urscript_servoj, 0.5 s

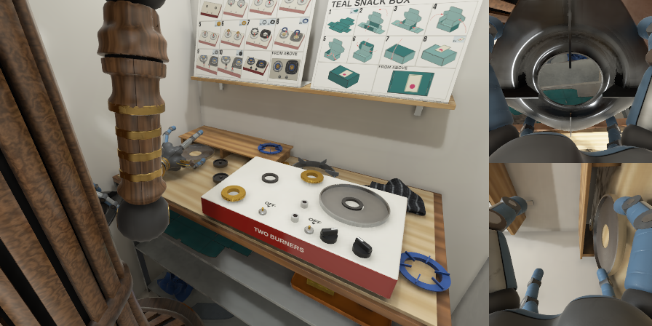R joints 11 -13 -38 90 -113 -43 -26, 639 -79 902, 97 -24 3, 19 70 -69, 179, tips 0 -100 179, 100 0 179, -1 99 179, -99 0 179. L joints -5 -49 -6 138 0 -81 -71, 219 167 806, 14 -10 -98, -17 98 -13, 195, tips 0 126 167, 127 0 167, 0 -127 167, -127 0 167. Torso joints 477. Base. Camera -374 -473 1362, 88 11 -47, 12 -99 -1
servoj([0.1975, -0.2318, -0.6649, 1.5634, -1.9698, -0.7509, -0.4461]) # right
rq_move(21) # right
set_thumb([0.000, -0.100, 0.179]) # right
set_index([0.100, 0.000, 0.179]) # right
set_middle([-0.001, 0.099, 0.179]) # right
set_ring([-0.099, 0.000, 0.179]) # right
servoj([-0.0866, -0.8505, -0.1084, 2.4123, -0.0028, -1.4078, -1.2392]) # left
rq_move(0) # left
set_thumb([0.000, 0.126, 0.167]) # left
set_index([0.127, 0.000, 0.167]) # left
set_middle([0.000, -0.127, 0.167]) # left
set_ring([-0.127, 0.000, 0.167]) # left
set_torso([0.477])
set_base([0.000, 0.000, 0.0000])

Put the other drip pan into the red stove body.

servoj([0.2565, -0.1112, -0.8779, 1.5378, -1.6821, -0.9894, -0.6778]) # right
rq_move(11) # right
set_index([0.101, 0.000, 0.179]) # right
set_middle([0.010, 0.107, 0.176]) # right
set_ring([-0.100, 0.000, 0.179]) # right
servoj([-0.0866, -0.8506, -0.1086, 2.4146, -0.0030, -1.4101, -1.2391]) # left
set_thumb([-0.006, 0.084, 0.178]) # left
set_index([0.061, -0.001, 0.180]) # left
set_middle([0.001, -0.061, 0.179]) # left
set_ring([-0.064, -0.001, 0.179]) # left
set_base([0.000, 0.000, 0.0002])
